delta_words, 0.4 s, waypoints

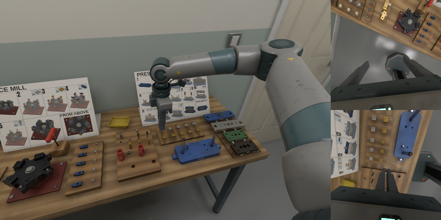R -15 464 489, -1 100 0, 27 1 -96, 6. L -501 293 64, 1 100 0, 68 0 74, 128. Base. Camera 1418, 0 61 79, 100 0 0

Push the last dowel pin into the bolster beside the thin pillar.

R right 158 up 15 near 8 tipaway 0 close 6 L right 0 tipaway 0 B500500500
